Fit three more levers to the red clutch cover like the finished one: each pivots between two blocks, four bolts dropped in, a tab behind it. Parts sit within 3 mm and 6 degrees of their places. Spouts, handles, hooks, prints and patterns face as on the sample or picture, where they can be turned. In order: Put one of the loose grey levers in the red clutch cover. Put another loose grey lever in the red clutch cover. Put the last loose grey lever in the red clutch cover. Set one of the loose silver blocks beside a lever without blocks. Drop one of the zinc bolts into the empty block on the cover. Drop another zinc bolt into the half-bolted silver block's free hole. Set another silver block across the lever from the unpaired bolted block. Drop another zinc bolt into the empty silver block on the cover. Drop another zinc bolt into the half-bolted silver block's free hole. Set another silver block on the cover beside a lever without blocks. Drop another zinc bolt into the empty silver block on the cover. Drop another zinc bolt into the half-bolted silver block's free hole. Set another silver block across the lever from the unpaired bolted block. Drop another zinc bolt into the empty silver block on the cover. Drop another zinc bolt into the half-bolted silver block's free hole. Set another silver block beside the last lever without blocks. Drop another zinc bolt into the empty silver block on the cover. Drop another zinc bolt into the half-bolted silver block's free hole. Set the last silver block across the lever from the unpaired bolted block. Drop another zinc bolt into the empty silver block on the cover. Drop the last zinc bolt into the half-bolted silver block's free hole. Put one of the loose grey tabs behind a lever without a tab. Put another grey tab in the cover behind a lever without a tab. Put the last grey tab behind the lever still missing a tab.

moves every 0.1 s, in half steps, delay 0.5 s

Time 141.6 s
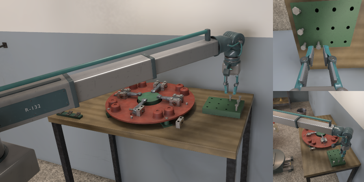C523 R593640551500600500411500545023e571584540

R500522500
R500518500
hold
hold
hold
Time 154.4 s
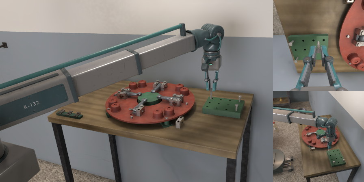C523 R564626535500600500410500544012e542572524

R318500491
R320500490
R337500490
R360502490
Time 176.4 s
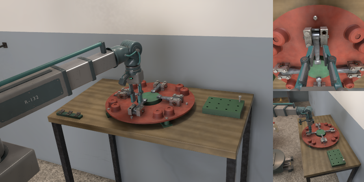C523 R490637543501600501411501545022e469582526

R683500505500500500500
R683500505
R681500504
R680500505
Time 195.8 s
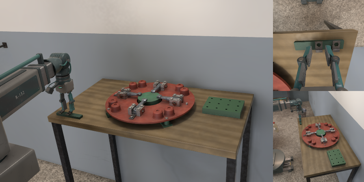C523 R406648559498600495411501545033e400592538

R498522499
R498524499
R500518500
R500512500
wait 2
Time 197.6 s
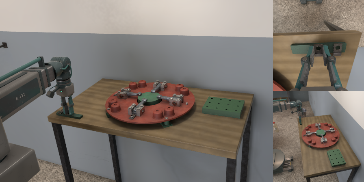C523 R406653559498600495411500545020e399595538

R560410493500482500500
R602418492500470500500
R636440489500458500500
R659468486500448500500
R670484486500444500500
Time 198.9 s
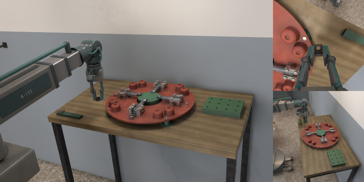C523 R447636556499600495400499499020e431582538

R674500484499442497500
R673500485499440497500
R673500485499440497500
R675500486501440498500
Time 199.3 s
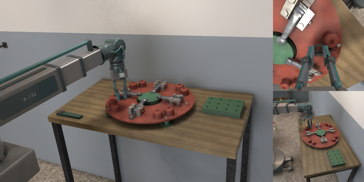C523 R474636553501600495405500468020e454582537

R676500485501440498500
R673500485501442498500
R657502485500450500500
R633506487500458500500
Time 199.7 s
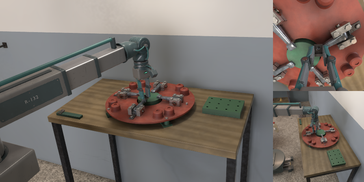C523 R501637551503600496419500441020e478582537

R591516491500472500500
R553522496
R524522498
hold
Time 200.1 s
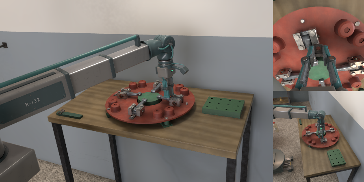C523 R527636549504600497442500419020e502581536

hold
hold
hold
R497506501
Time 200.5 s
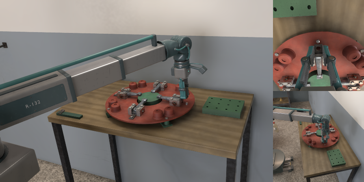C523 R542639548504600498455500411020e518583535

R497512501
R497522501
R500528500
R500530500
R500528500
R500524500
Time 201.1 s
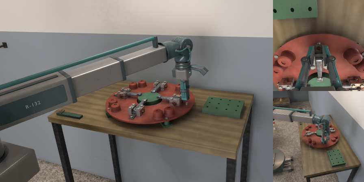C523 R542640548505600498455500411020e519585535

R500518500
R500512500
R500506500
R500502500500498500500
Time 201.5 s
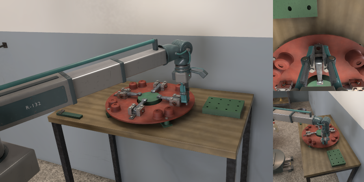C523 R542644548504600498455500411020e519588535

hold
hold
hold
R500500500500500500510
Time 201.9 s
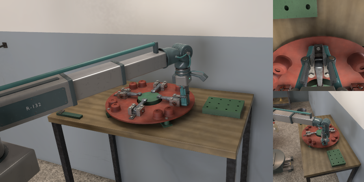C523 R542647548505600498455500411020e519591535

hold
hold
hold
hold
hold
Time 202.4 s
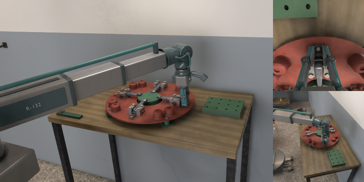C523 R542647548505600498456500410020e519591535

R500480500
R500460500
R493440500500498500500
R480436502500496500500
R445452507500486500500
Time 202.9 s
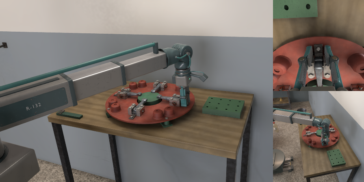C523 R542647548505600498455500410030e519591535

R405472512500474500500
R366488515501462503500
R341496518501452503500
R329500518500448504500
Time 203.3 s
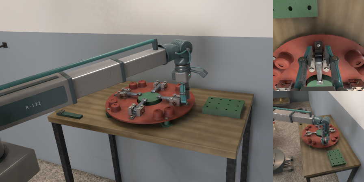C523 R542641548505600498456500410030e519587535

R324500520500444504500
R322500519500444504500
R321500521501444505500
R321500521501444505500
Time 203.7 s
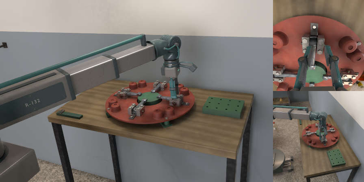C523 R528637549505600499468500405030e508582535

R321500521500444504500
R322500519500444504500
R322500519500444504500
R322500519500444504500
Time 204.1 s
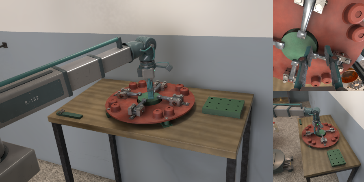C523 R501637552503600500497500400030e484582536

R322500519500444504500
R321500521497444505500
R322500519497446505500
R324500520497446505500
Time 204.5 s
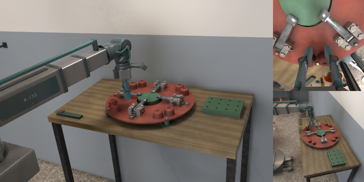C523 R473637556501600500527500404030e459582537

R322502519498444503500
R322504519498444503500
R324512520498444503500
R337534518498450503500
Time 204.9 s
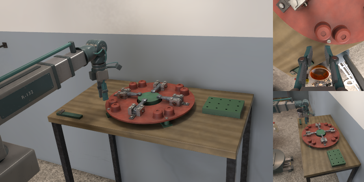C523 R446637559499600499554500416030e436582538

R354558516498458503500
R393566512498470503500
R433560507
R467540504
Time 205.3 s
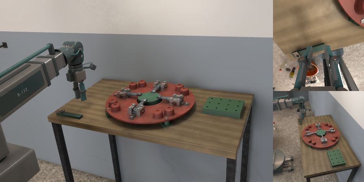C523 R419637562499600497576499435030e413582540

hold
hold
hold
hold
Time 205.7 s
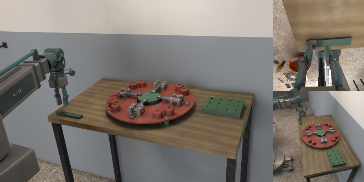C523 R398645564498600496588499453030e394588542

R502508501
R502516501
R502524501500498500500
R500526500
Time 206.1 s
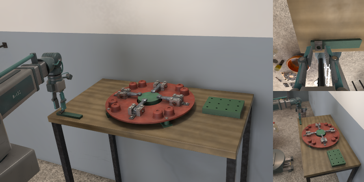C523 R395648564498600495589500455030e391592543

hold
hold
R500504500
hold
R500502500500500500480
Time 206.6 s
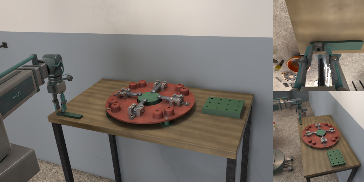C523 R395651565497600495589500455030e391593543

R500500500
hold
hold
hold
hold
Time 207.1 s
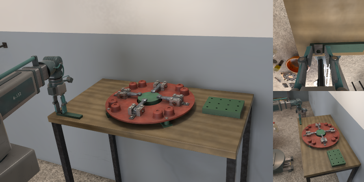C523 R395653565498600495590500456030e391595543

hold
hold
R502478501500502500500
R508454502500506500500
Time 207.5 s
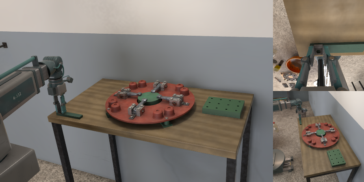C523 R395653565498600495590500456020e391595543

R535424511500522500500
R568408523500542500500
R610420538500572500500
R641444548500598500500
R663472554498616499500
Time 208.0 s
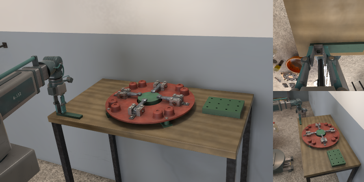C523 R395652565498600495590500456020e391595543

R673488557498624499500
R676496559498626499500
R678498560500628500500
R678500560501628498500
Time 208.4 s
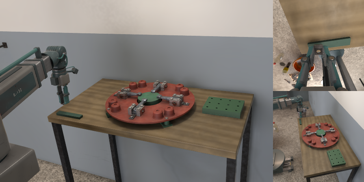C523 R403640567497600496580500440020e398585545

R678500560501630498500
R676500559499630497500
R678500560498630499500
R678500560500628500500
